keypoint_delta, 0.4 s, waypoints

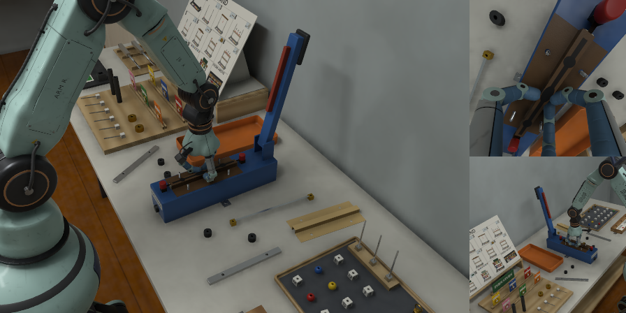R -85 785 917, 0 100 0, -49 0 87, 12, tips 0 -21 132, 9 7 131, -8 7 131. Base. Camera 863, 0 62 78, 100 0 0

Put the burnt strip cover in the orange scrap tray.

R500485500494500511506500489t500506497i497496497m503495497 B500500500
